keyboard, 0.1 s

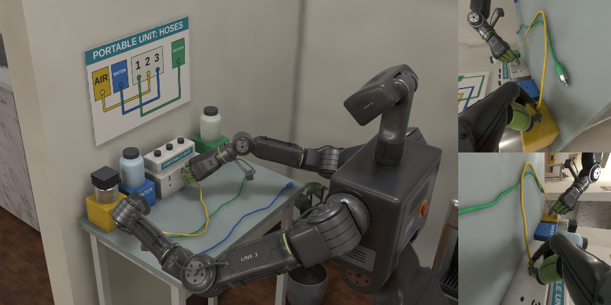R -118 1039 1578, -59 65 47, -62 1 -79, 1, tips 14 36 124, 16 58 125, 6 45 63, -10 43 56, -22 42 51. L -291 1040 1365, -58 66 48, -66 -3 -75, 1, tips 16 -36 124, 16 -58 126, 6 -45 62, -10 -43 56, -22 -42 51. Base. Camera 1935, 1 51 86, 100 -1 0

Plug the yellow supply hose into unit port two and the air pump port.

R> a1 w1 x1 L> a1 w1 x1
